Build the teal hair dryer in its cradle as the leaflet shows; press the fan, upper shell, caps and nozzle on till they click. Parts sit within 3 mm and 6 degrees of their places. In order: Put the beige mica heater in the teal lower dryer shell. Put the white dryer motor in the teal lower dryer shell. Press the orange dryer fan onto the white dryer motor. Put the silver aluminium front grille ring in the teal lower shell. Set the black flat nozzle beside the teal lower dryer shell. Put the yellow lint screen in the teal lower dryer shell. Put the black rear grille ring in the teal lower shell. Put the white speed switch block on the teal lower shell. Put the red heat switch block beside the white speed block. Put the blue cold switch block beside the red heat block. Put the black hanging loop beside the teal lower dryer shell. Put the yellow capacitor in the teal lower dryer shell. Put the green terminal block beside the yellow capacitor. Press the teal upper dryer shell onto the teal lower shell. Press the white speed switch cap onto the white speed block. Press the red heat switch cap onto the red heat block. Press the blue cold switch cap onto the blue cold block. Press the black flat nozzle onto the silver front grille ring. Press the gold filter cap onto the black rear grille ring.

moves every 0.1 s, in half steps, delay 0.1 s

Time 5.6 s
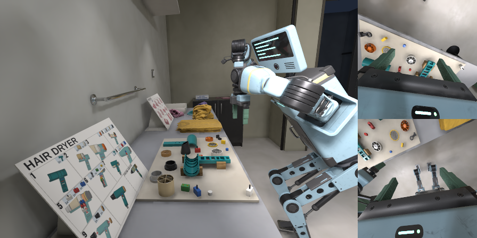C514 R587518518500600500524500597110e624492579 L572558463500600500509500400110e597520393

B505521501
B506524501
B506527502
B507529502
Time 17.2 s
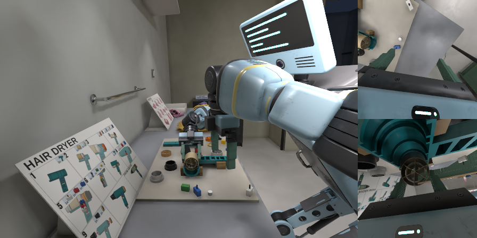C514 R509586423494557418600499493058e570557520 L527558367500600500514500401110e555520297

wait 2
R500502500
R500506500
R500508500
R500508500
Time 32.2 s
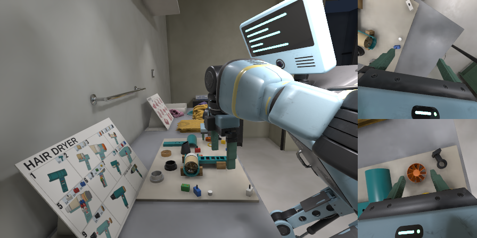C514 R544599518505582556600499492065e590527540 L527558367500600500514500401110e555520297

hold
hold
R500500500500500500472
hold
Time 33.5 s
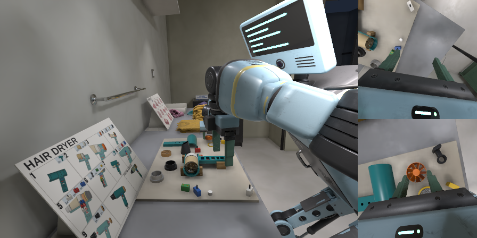C514 R542595513505588548600499492047e590527540 L528559369500600500513500401079e555520297

R456462405440500505500 L518526583500506500460
R453466396436500505500e494504496 L522530599500508500469e452486573
R452468392432500506500e490512495 L523534609500510500500e453482586
R450472388432500506500e485524495 L525536612502510499500e454486596
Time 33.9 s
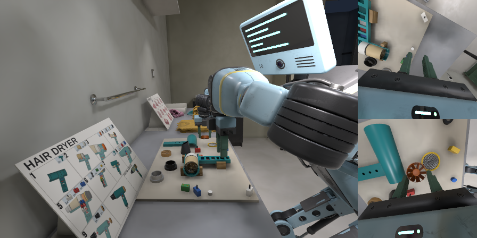C514 R532587492502600506600499493047e590526540 L532564387500600499508499400026e546518309

R451474390431500504500e483536495 L525538612502510499500
R452478392431500504500e483544494 L523540609502510499500
R452482392432502506500e479552491 L523544609500510500500
R452486392434502505500e475564486 L523546609500510500500
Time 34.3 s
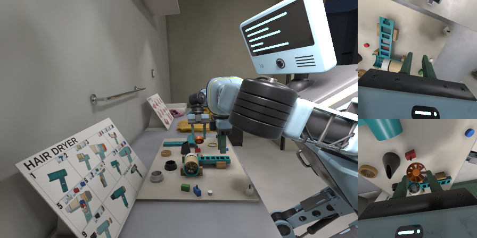C514 R522581469498590456600499493047e586533538 L537573411500600500500500400026e537516331

R454490400436500505500e473570480 L524550604502510499500
R462504416446500505500e477570479 L519554587502508499500
R470514436459502505500e487562483 L513554570503506501500
R484522461474502503500e494546489 L508552544
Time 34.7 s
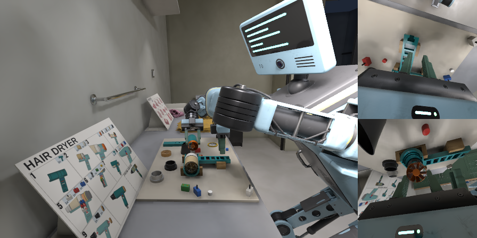C514 R513580449495564423600499493047e580546534 L542584432501600499493499400026e533520354

R493520481487500500500 L504546522500502500500
R498512494 L503532508
L501522502
L500514500
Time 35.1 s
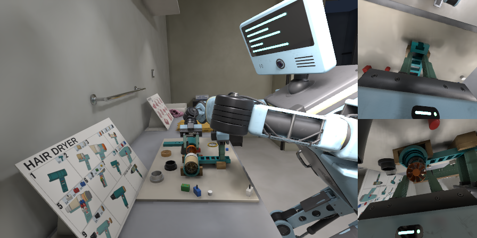C514 R511583445495556417600499493047e579553532 L543593437500600499492499400026e532525362

L500514500
hold
hold
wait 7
R498514501498500501500
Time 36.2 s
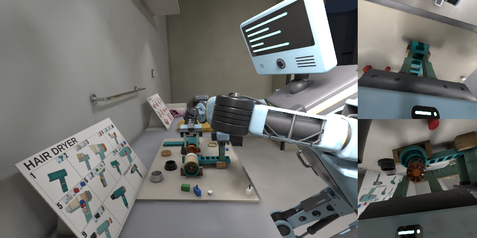C514 R511583445495557418600499493047e579553532 L543593437500600500492500400026e532526361

R497526499
R497530497
R497526497
R497518499
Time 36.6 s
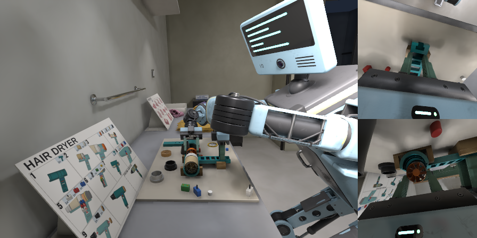C514 R511587445495556417600500493047e579556532 L543593437500600500492500400026e532526361

R499512498
R498506494
R499504492
R498500490
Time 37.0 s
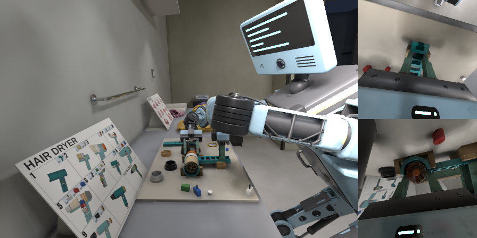C514 R511590444495556417600500493047e579557531 L543593437500600500492500400026e532526361

R499502485500498500500
R498502484
R498502490500498500500
hold
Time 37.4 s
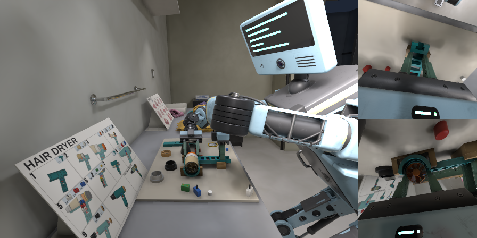C514 R511590441495556417600500494047e578557530 L543593437500600500492500400026e532526362

hold
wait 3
R498500494
R498500490
R499500485
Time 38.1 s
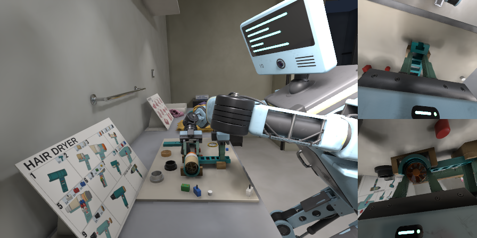C514 R510590441496556418600500495047e577557529 L543593437500600500492500400026e532526361

R499500479 L500514500
R498500477
R498500473
hold
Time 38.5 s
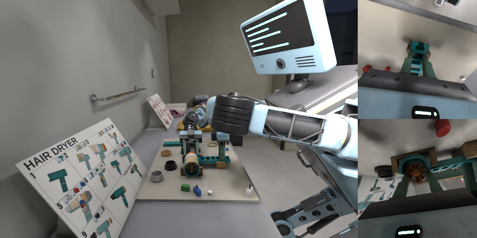C514 R510590441496558418600500494047e576556529 L543593437499600500492500400025e532526361

hold
R499502485
R500502494
R500502500496502501500
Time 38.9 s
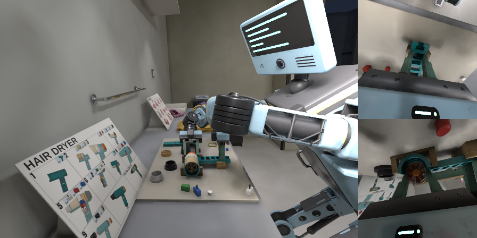C514 R510590441496557418600500495047e576556528 L543593437500600500492500400025e532526361

R500502506
R501502508
R499502509
hold
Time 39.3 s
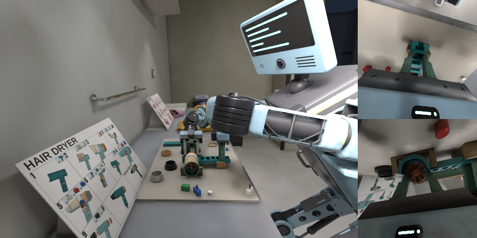C514 R511590441495556417600500494047e577557530 L543593437500600500492500400025e532526361

hold
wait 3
R499500503 L499508498
R498500501500500500513 L499502498
hold
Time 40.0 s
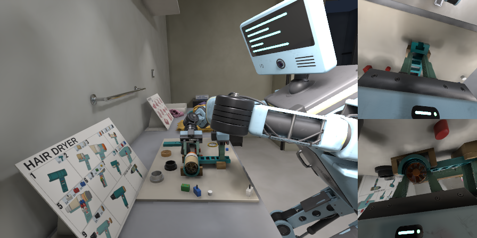C514 R511590441495556417600500494047e578557530 L543593437500600500491500400026e532526362

hold
hold
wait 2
R500490500
R501476502502500499500
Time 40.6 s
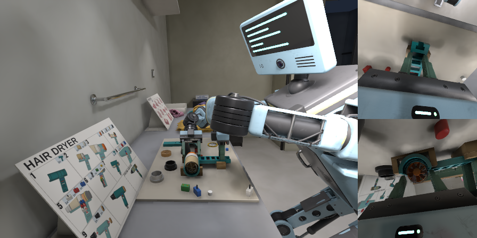C514 R511590442495556417600500494060e578557530 L543593437500600500491500400026e532526361

R509458512508500499500
R520446527514500497500e512444521 L499500498
R539440547524502495500 L497492497501500502500
R555444567534504494500 L490480495
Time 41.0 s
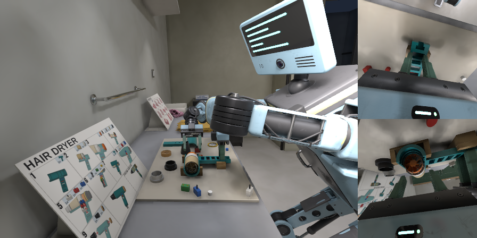C514 R513581444495560420600499494060e579550532 L543593437500600500491500400026e532526361

R567450582540506494500 L469468492503502508500
R572456591544506492500 L445466484505506513537
R576464596548506491500 L418468475507510519500
R577468597550506492500e557438528 L397472470506510523500
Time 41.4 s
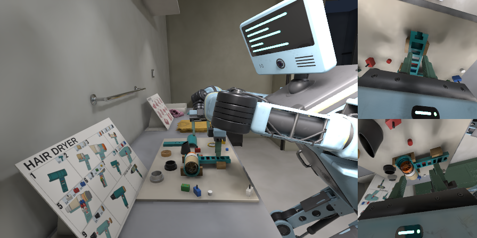C514 R527571461496581441599497489060e589535541 L537587435495600502489501401030e533523357

R578474601550506492500 L386476468506512528500
R578478601548506493500 L382482465507512530500e504492454
R576484596547506493500 L382494465507512530500
R568488586543506495500 L384506464507512530500
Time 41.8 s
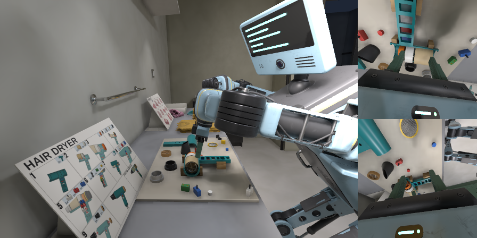C514 R544565483498596474598498483060e602524547 L513582428476597508480504402063e533521347

R549494563533504496500 L385522466506510528500
R530498542522502496500 L388530467506510528500
R514500520 L397534470503510526500
R505500507504500499500 L409532474503508525500e498524484
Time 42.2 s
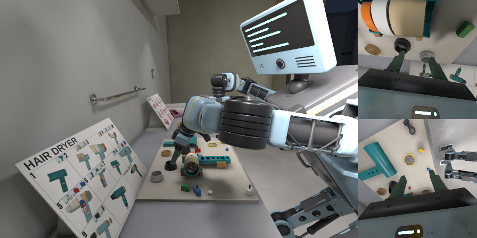C514 R555563497499600498598500479060e610522550 L488585420458589515471503404063e533526339

L433526480502506518500
L459518487502504512500
L481508494
L496502500
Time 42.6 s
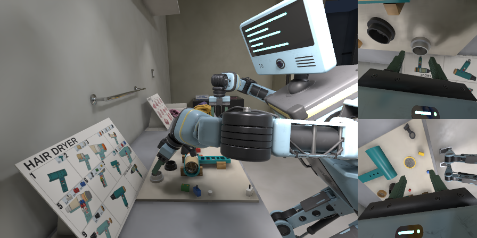C514 R555563498500600500598500479060e610522550 L472591416447583519466500406063e532531336

hold
hold
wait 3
R502500499
hold
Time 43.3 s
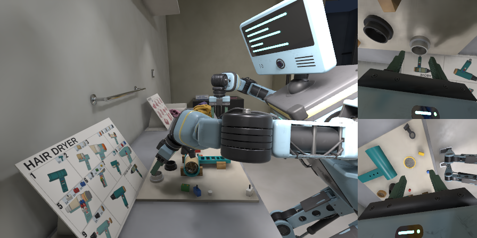C514 R555563498500600500598500479060e610522550 L472591416446582519466500406063e532531336

hold
hold
L500508500
L499516498
L497526499
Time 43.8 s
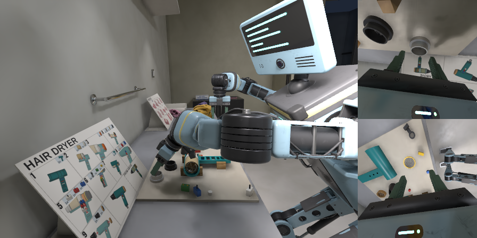C514 R556563497500600500598500479060e610522550 L472592416446582519466500406063e532532336

L497528499499498503500
L500524500
L502518499
hold
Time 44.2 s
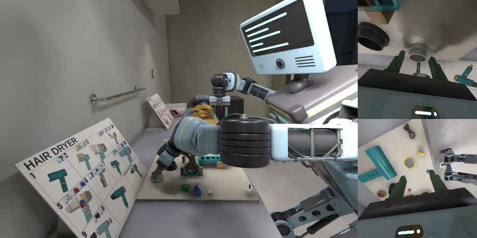C514 R556563497500600500598500479060e610522550 L472597415445582518467499406063e532534336

hold
hold
L500500500500500500478
hold
hold
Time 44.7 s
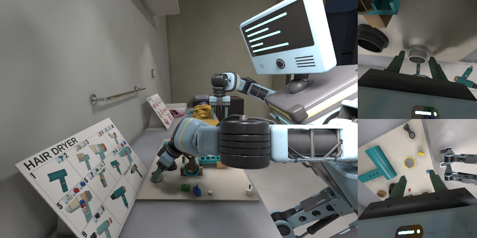C514 R556563497500600500598500479060e610522550 L472598415445582518467499406056e532535336

hold
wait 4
L500490500502500499500
L503480501505498496500
L511468500514490491500
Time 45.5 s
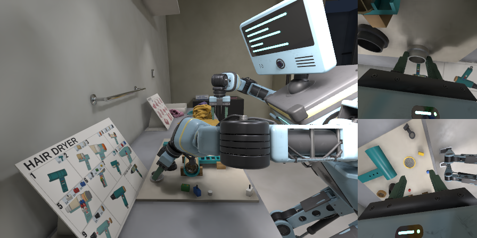C514 R556563497500600500598500479060e610522550 L472597415446582519467499406046e532535336

L518462498524480485500
L527462498536472476500
L535468498544466469500
L539472496546462464500
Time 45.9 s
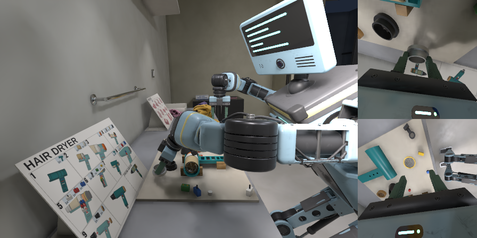C514 R556563497500600500598500479060e610522550 L476590415452584526481519404046e533533331

L539474496547460459500e514508457
L538474499546458457500
L540474498543460454500
L539476496540462451500
